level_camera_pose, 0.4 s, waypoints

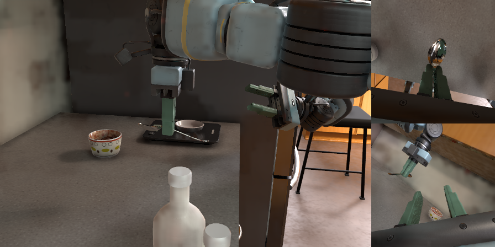R 161 194 792, -88 -30 -36, -4 -72 69, 40. L -29 214 623, -2 100 -1, 11 1 99, 5. Camera 363, 1 31 95, 100 -2 0
R540549448412470464496428569040 L493554406498600499511501599005

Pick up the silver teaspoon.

R531557427405471489500463593040 L493554406498600499511501599000
